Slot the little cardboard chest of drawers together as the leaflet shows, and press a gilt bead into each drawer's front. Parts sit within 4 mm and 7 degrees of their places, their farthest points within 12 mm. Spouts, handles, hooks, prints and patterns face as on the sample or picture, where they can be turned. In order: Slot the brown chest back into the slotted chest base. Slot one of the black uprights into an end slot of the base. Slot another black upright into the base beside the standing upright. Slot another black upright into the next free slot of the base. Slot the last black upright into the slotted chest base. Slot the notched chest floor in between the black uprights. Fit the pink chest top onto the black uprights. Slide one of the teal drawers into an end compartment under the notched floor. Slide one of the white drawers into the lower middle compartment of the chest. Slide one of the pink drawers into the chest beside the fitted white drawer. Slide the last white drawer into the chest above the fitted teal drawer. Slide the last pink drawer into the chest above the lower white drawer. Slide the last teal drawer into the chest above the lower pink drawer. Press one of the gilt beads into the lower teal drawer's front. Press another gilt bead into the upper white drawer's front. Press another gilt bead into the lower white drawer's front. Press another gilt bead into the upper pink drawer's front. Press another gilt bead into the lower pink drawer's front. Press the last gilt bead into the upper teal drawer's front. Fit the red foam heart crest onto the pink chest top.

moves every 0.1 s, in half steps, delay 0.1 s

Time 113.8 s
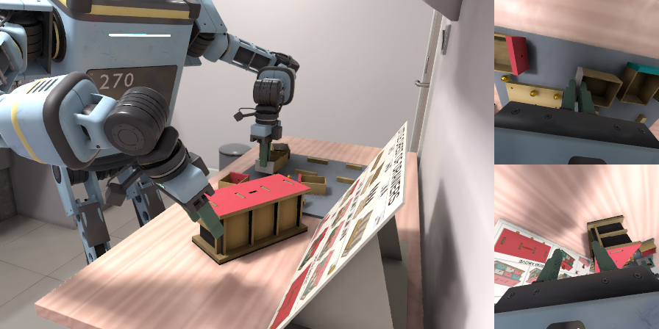C519 R488576397540587530439500579057e392531400 L518593526500600499549501587007e536531601

L469440448500552500500
L463464439502564499500
L460484436502566499500
L459496434500566500500
L459504434500568500500
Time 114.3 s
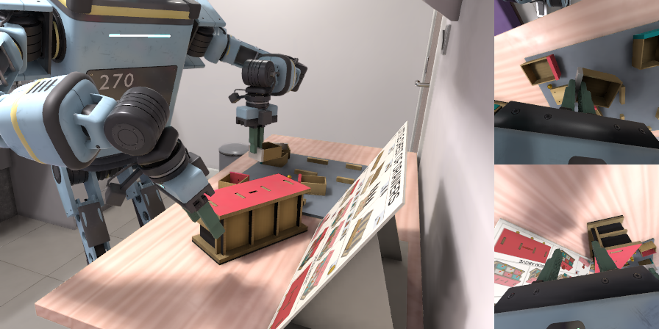C519 R488576396540587530439500579057e392531400 L510580513500600500584500555007e540534583

L462506436500568500500
L460504436500566500500
L460504436500566500500e494502419
L460506436500568500500e492498419
L460506436498568501500
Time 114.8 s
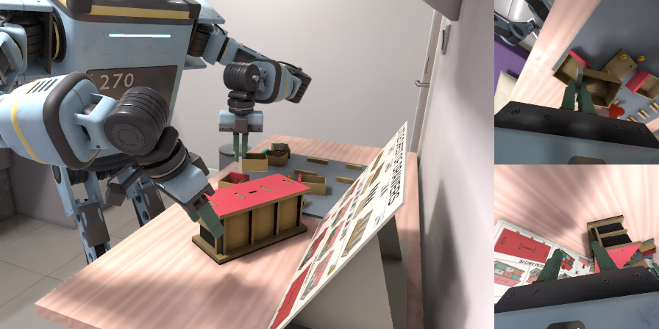C519 R488576397540587530439500579057e392531400 L499581495500600500600500495007e540538560

L460508436498568501500
L461508434500568500500
L459516434500566500500
L462526437500564500500
L476550449500548500500
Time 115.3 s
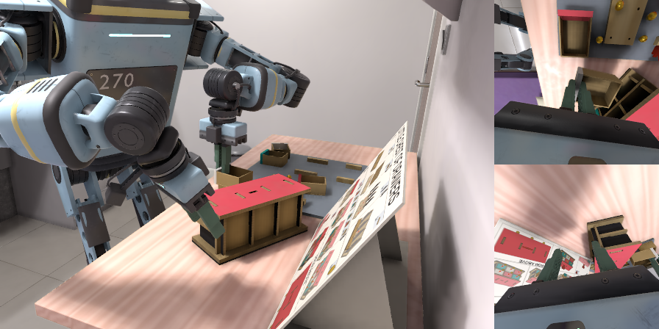C519 R488576397540587530439500579057e392531400 L488584478500600500577500436007e535538539

L494568462498528501500
L508554471498514501500
L517524472
L512506482
L506502493
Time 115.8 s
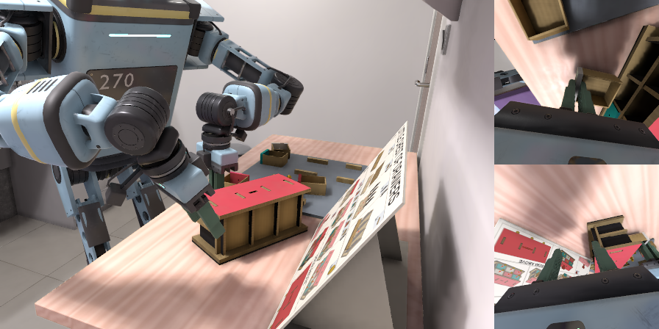C519 R488576397540587530439500579057e392531400 L486596467499600500558500419007e529541531

hold
hold
L506500493500498500500
L512500482
L515498477
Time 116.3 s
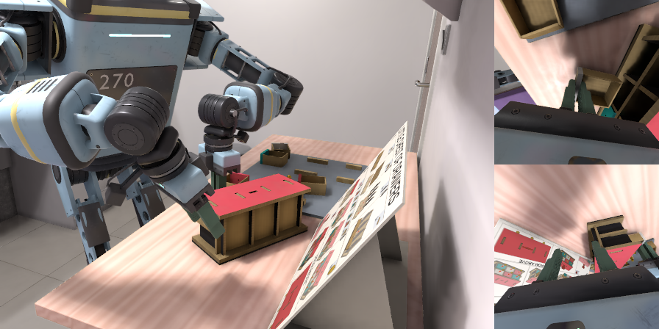C519 R488576397540587530439500579057e392531400 L487596465499600500559500419007e529541531

L516498476
L521500470
L525500466
L525500466e495486481
L521500472
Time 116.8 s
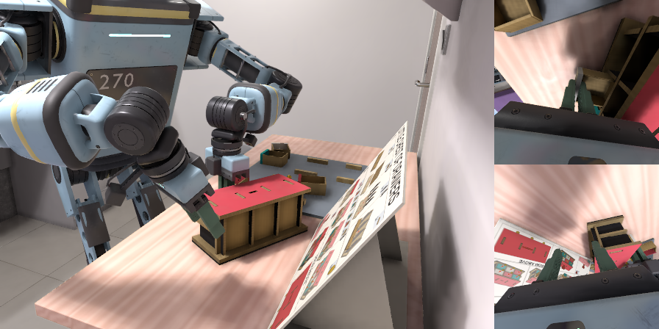C519 R488576397540587530439500579057e392531400 L493596458499600500559500419007e528540527

L513502484
hold
hold
hold
L499500503500500500509
